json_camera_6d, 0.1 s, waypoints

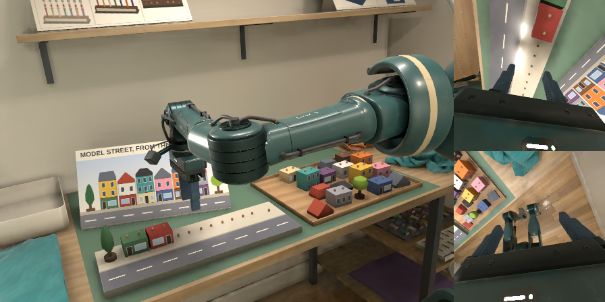R 734 -204 1023, -5 95 31, 100 3 6, 110. L -87 117 896, 7 94 33, -45 -27 85, 55. Base. Camera 1290, -7 -94 -32
{"right": {"position": [0.734, -0.204, 1.023], "rotation": [-0.045, -0.313, 0.949, 0.998, 0.031, 0.058], "gripper": 0.110}, "left": {"position": [-0.087, 0.117, 0.896], "rotation": [-0.892, 0.203, -0.403, -0.446, -0.266, 0.854], "gripper": 0.055}, "base": [0.000, 0.000, 0.000]}

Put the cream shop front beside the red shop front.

{"right": {"position": [0.734, -0.204, 1.023], "rotation": [-0.046, -0.313, 0.949, 0.998, 0.027, 0.057], "gripper": 0.110}, "left": {"position": [-0.039, 0.096, 0.917], "rotation": [-0.903, 0.193, -0.385, -0.425, -0.256, 0.868], "gripper": 0.055}, "base": [0.000, 0.000, 0.000]}
